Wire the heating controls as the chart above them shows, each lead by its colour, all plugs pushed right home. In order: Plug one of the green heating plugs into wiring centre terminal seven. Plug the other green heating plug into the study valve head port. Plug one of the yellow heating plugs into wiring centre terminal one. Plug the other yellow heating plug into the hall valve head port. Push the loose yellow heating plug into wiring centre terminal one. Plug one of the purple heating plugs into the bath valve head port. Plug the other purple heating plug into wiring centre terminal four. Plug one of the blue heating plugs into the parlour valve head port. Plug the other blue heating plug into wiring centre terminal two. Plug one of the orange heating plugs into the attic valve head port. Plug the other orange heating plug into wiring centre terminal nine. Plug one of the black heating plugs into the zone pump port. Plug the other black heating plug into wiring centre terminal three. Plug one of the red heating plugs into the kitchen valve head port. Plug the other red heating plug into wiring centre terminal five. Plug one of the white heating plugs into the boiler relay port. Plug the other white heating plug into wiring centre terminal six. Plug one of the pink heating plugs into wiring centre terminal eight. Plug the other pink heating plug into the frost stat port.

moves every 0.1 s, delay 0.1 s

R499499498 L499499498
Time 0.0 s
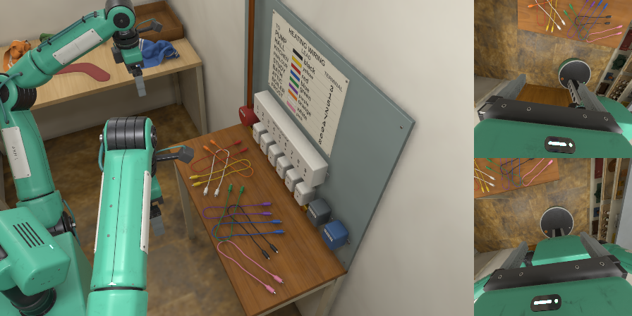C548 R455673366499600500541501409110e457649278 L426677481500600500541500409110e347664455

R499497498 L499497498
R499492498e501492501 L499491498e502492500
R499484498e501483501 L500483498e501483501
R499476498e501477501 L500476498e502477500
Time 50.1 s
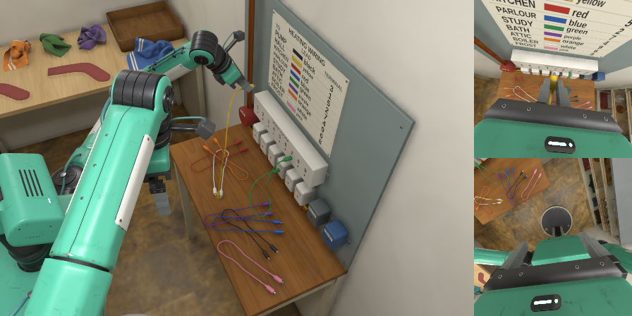C548 R466647362499600500516500401110e444622276 L508690494558578522537499407013e411707508

hold
hold
hold
hold
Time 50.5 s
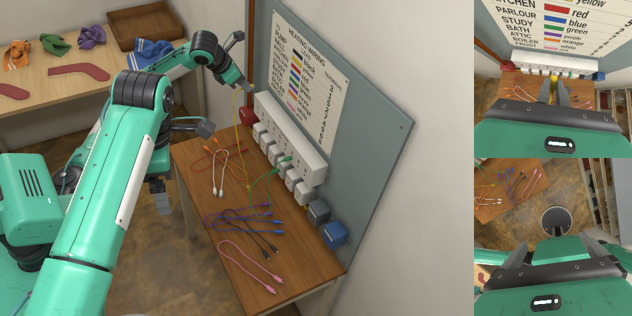C548 R466647362499600500516500401110e444622276 L508690494558578522537499407013e411707508

hold
hold
hold
hold
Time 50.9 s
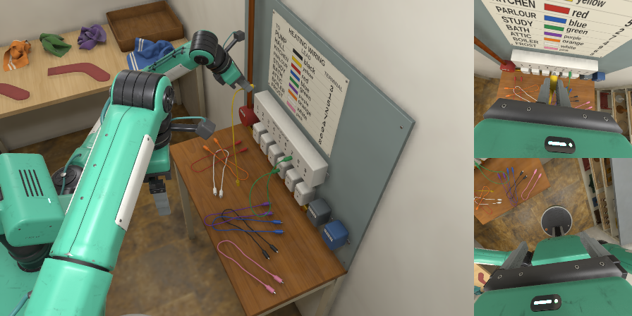C548 R466647362499600500516500401110e444622276 L508690494558578522537499407013e411707508

hold
hold
hold
hold
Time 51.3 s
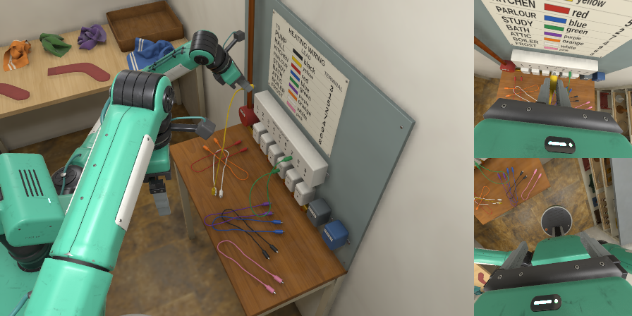C548 R466647362499600500516500401110e444622276 L508690494558578522537499407013e411707508

hold
hold
hold
hold
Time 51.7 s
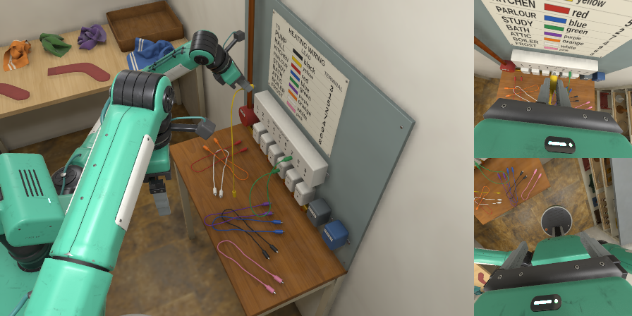C548 R466647362499600500516500401110e444622276 L508690494558578522537499407013e411707508

hold
hold
hold
hold
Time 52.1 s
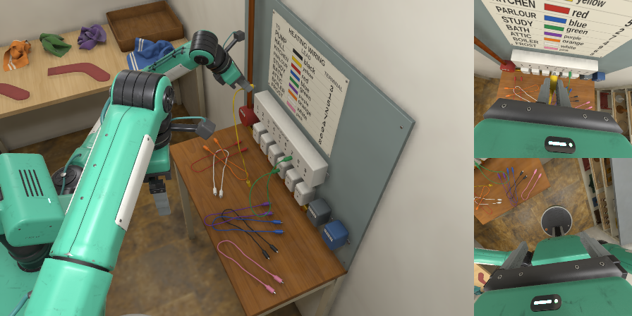C548 R466647362499600500516500401110e444622276 L508690494558578522537499407013e411707508

hold
hold
hold
hold
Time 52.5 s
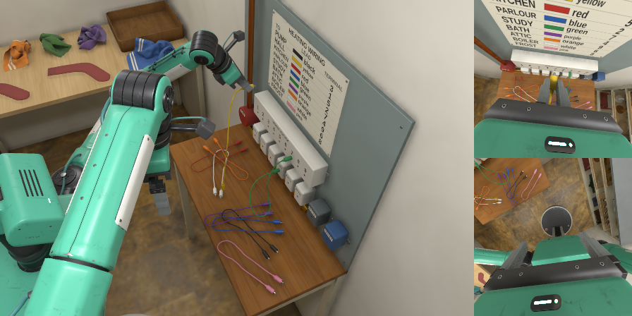C548 R466647362499600500516500401110e444622276 L508690494558578522537499407013e411707508

hold
hold
hold
hold
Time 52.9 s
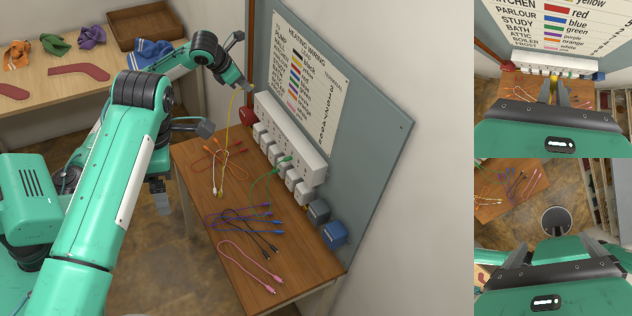C548 R466647362499600500516500401110e444622276 L508690494558578522537499407013e411707508

hold
hold
hold
L505515500500498500500
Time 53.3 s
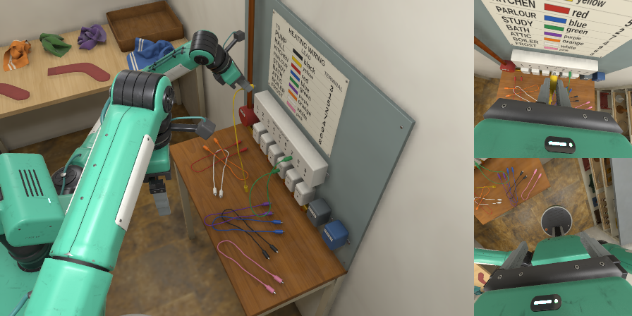C548 R466647362499600500516500401110e444622276 L508690494558578522537499407013e411707508

L512532503501497500500
L516545506501497500500e493511502
L514550508500497500500
L504550515
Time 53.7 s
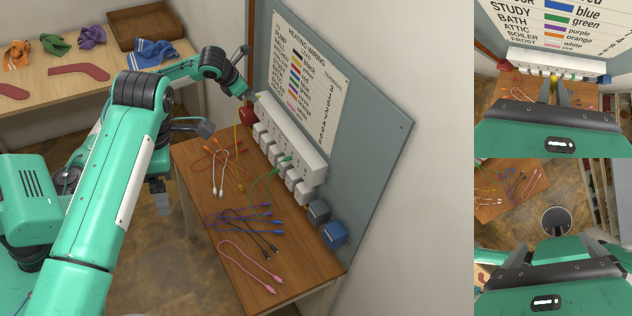C548 R466647362499600500516500401110e444623277 L514707496557578525541500409013e408711509

L492547521500499500500
L481545527
L476542528
L475541530
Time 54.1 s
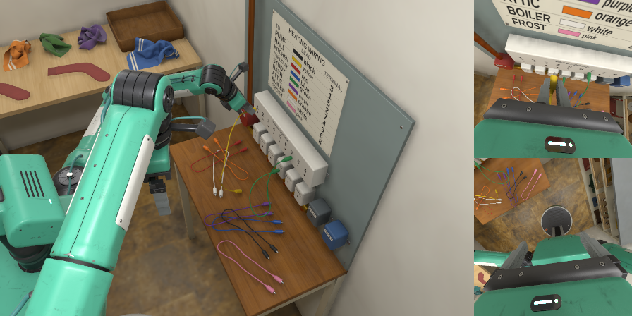C548 R466647362499600500516500401110e444623277 L509727507556578526542500409013e393716511

L475540530
L475541529
L477541529
L487539530
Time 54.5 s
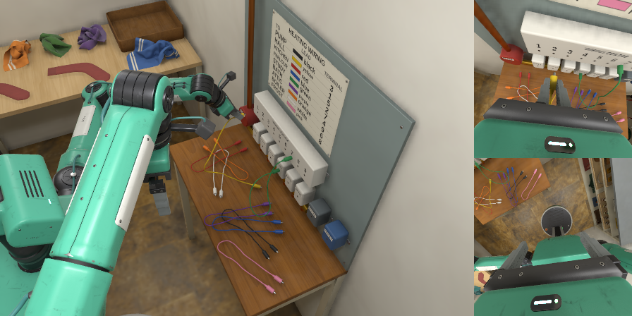C548 R466647362499600500516500401110e444623276 L499744520556578526542500409013e377715511

L499534529
L515523523
L526511515
L520503506
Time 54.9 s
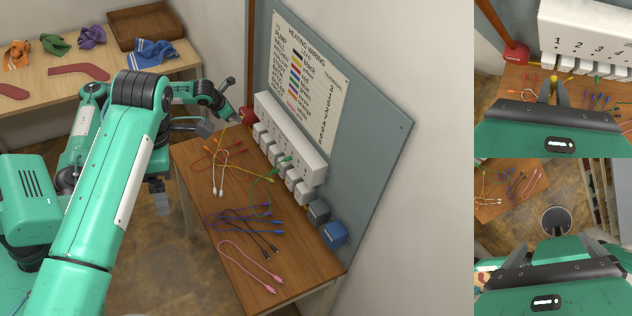C548 R466647362499600500516500401110e444623276 L502755530556578525541500409013e377716511

hold
hold
hold
L499498499
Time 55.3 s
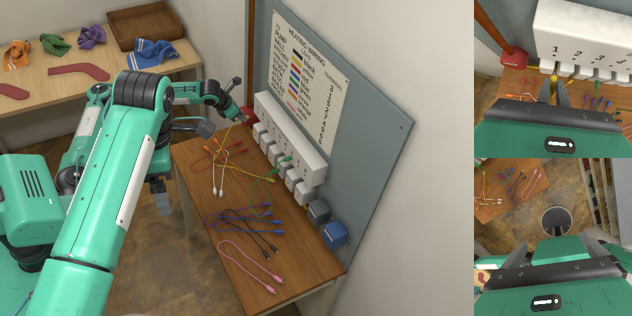C548 R466647362499600500516500401110e444623276 L506755531557578526542500409013e382717511

hold
hold
hold
hold
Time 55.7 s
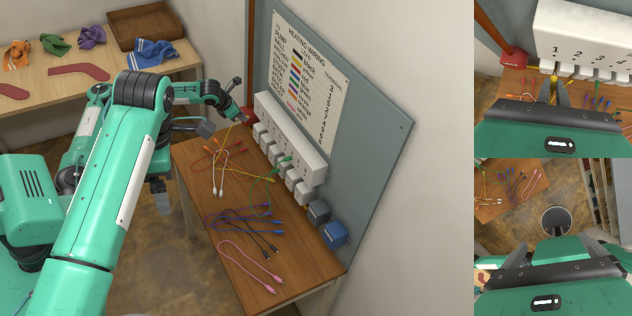C548 R466647362499600500516500401110e444623276 L506756531556578526542500409013e383717511

hold
L504497503
L510496508
L514496510e516501501
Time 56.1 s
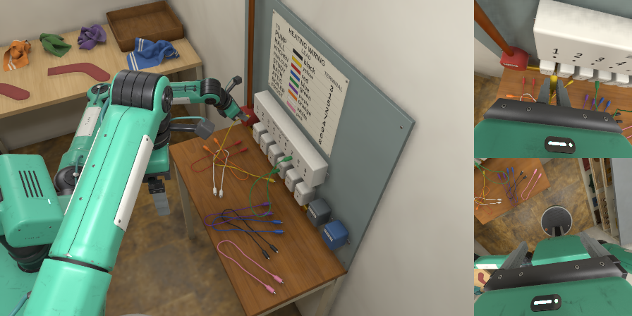C548 R466647362499600500516500401110e444623276 L508755533556578526542500409013e385718511

L513497509
L510497506
L508498503
L507498503
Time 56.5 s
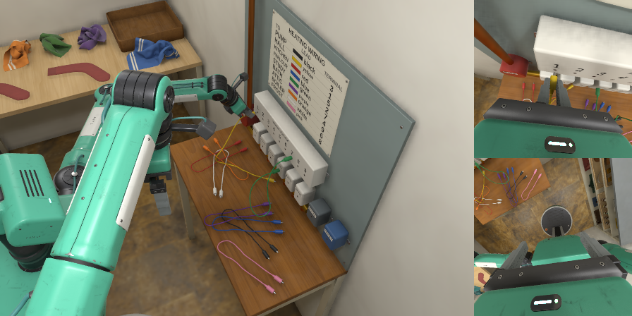C548 R466647362499600500516500401110e444623276 L513755536556578526542500409013e390718511

L507498502
L508498503
L509499504501499499500
L508500504502499496500
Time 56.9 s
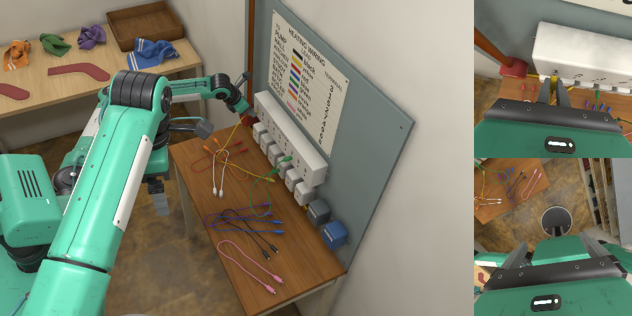C548 R465647361499600500516501401110e444623276 L515754537556579526542500409013e393719511

L506501503503500494500
L504501502502500495500
hold
hold
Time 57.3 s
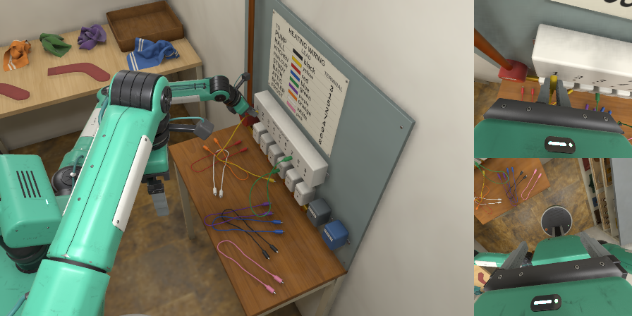C548 R465647361499600500516500401110e445623277 L516755537559576527542500409013e392719511

hold
L500499500500500501500
L496498499499500503500
L496498498499500503500
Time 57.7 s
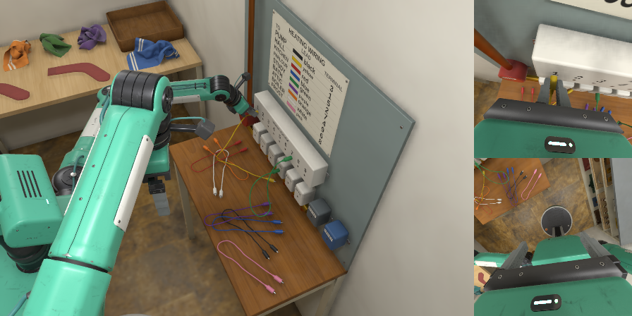C548 R466647362499600500516500401110e445623277 L516755537558577527542500409013e392719511

hold
hold
hold
hold
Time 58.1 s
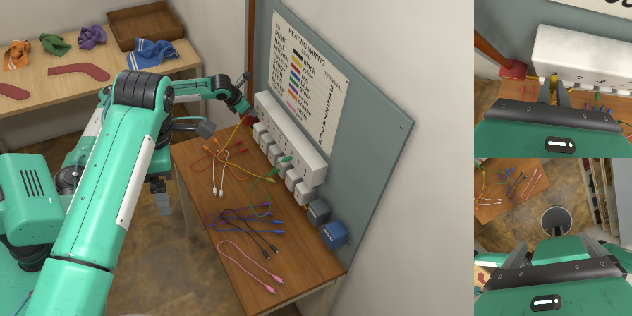C548 R466647362499600500516500401110e444623276 L516755537557578526542500409013e392719511

hold
L498498499
L499498499500499501517
hold
L499498499500500500500
hold
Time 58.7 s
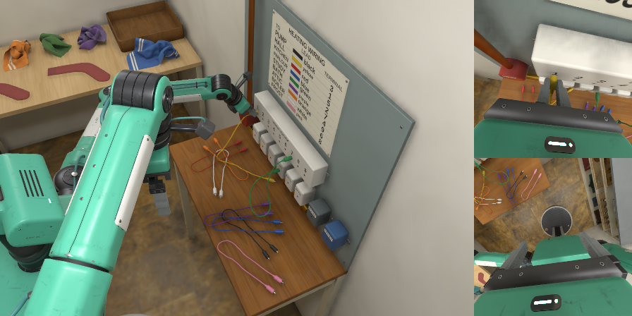C548 R466647362499600500516500401110e444623276 L516755537556578527542500409013e393719511

L498499499
L499499499
hold
hold
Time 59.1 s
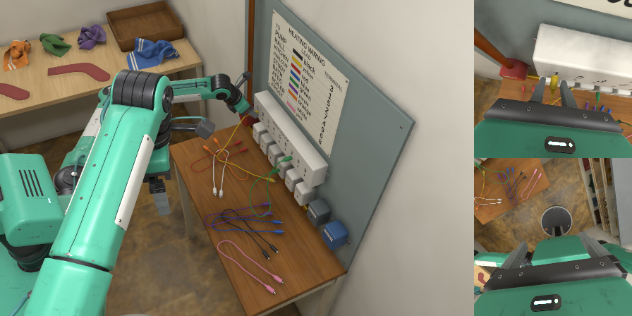C548 R466647362499600500516500401110e444623276 L516755537557578526542500409030e393719511

hold
hold
L486491492
L473485485
L463483477
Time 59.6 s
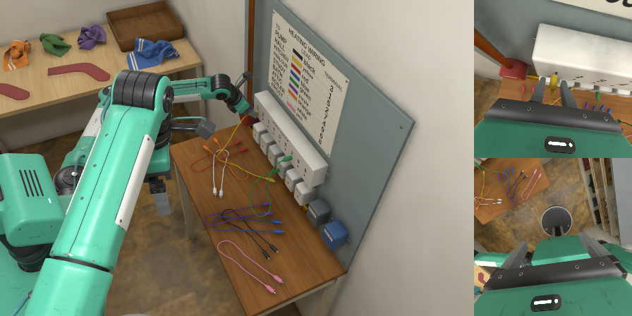C548 R466647362499600500516500401110e444623276 L514754536557578526542500409030e391719511

L460487469
L458493464
L459500462
L462509462
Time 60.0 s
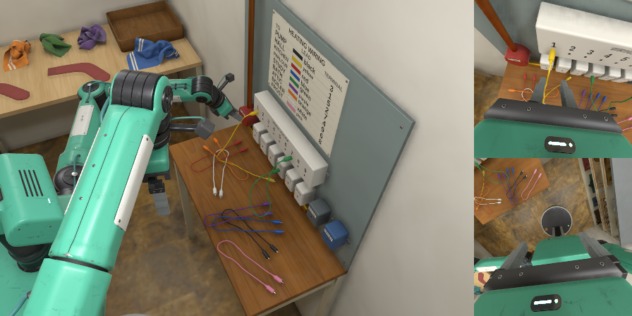C548 R466647362499600500516500401110e444623276 L496749523557578527542500409030e370713510

L464518463499502500500
L467527465
L470534467500502500500e478493493
L474538468500503501500e484496495
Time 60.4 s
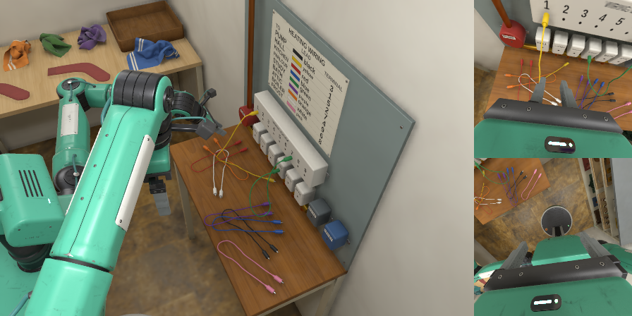C548 R466647362499600500516500401110e444623277 L482758509557578526541500409030e358708507

L476540470e489496496
L478541472499503500500e493496497
L479544472500503500500
L483543473500503500500
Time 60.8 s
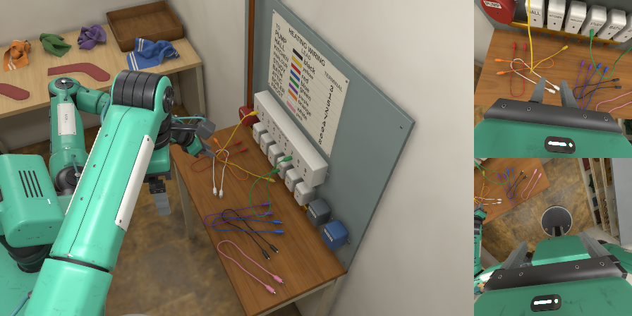C548 R466647362499600500516500401110e445623277 L473775497558578523537500407030e354707506

L486547475
L492549477500502500500
L497549479
L503549483500502500500
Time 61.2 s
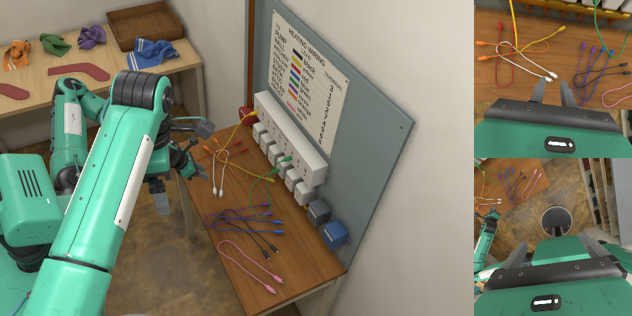C548 R466647362499600500516500401110e445623276 L468795487559578521534500406030e362711508

L510547488
L522537497500501500500
L533526505
L539513512
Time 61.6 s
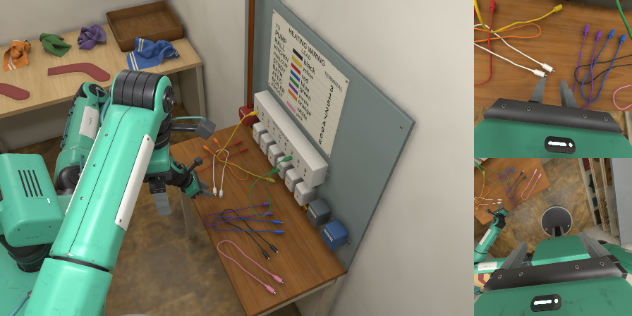C548 R466647362499600500516500401110e445623276 L473812483559578520533500405030e374718511

L540504516
L540499518
L539498518e529508499
L539497518
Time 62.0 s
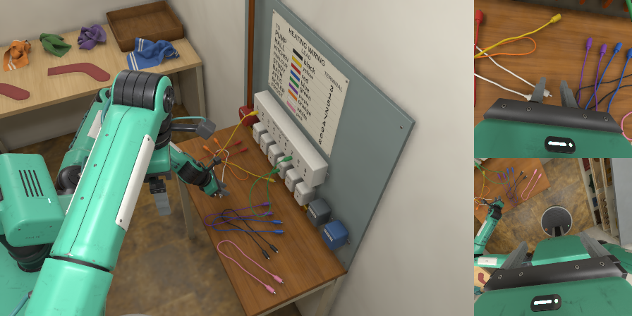C548 R466647362499600500516500401110e444623276 L492816491559578520533500405030e388725511

L540497518
L539499518
L540498518
L540497518
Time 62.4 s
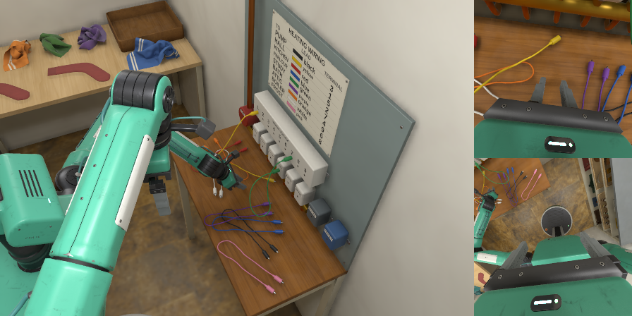C548 R466647362499600500516500401110e444623276 L507816498559578520533500405030e397727510

L539498517e535505493
L537498516
L531498513
L518498508
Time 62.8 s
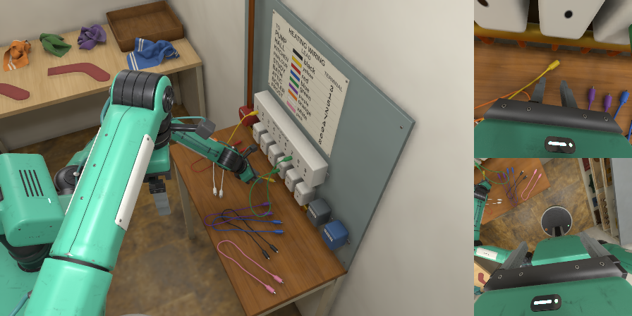C548 R466647362499600500516500401110e444623276 L525816507559578520533500405030e413730507

L505497502500500500500
L499497500
hold
L499499499
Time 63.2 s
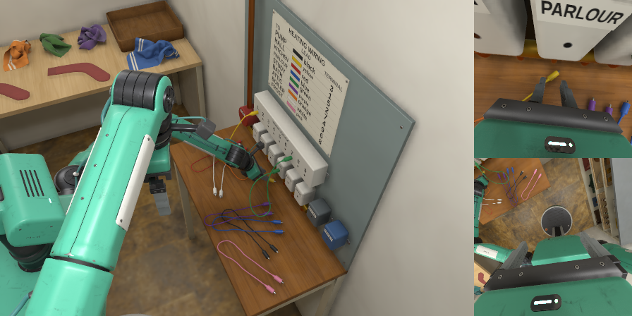C548 R466647362499600500516500401110e444623276 L528816508559578520532499405030e414730506

hold
hold
hold
L501500500501505498507
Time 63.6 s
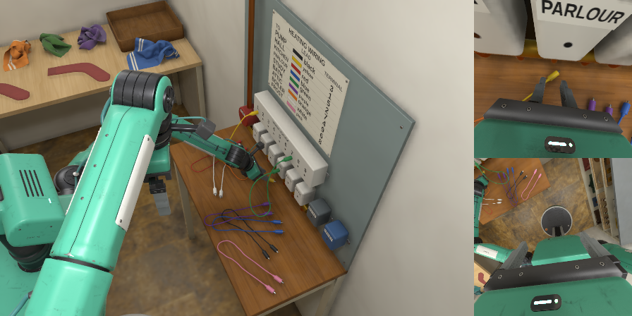C548 R466647362499600500516500401110e444623276 L529816508559578520533500405030e414730506

L503503501502510495500
L505505502502514493500
L506506501502516493500
L505505501501515493500
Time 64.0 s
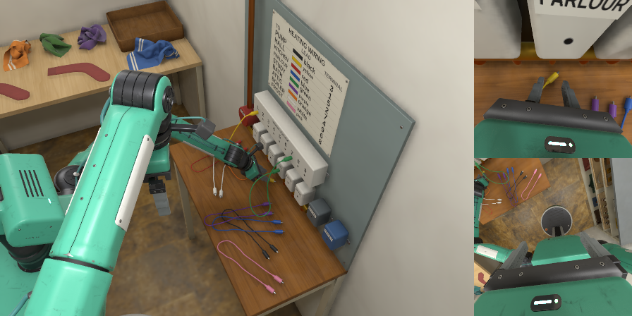C548 R466647362499600500516500401110e444623276 L530817509565574514521500402037e413730507

L505505499500514494500e516488497
L505504500501511494500e515490496
L505503501501508495500e502513498
L501507499500506497500e490530498
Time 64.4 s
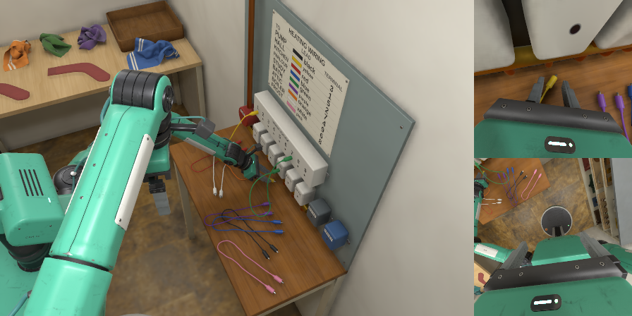C548 R466647362499600500516500401110e444623276 L533820510574567500500501400037e417730506

L500507500500506498500e490531497
L501508499500504498500e496524495
L502511497e502518495
hold
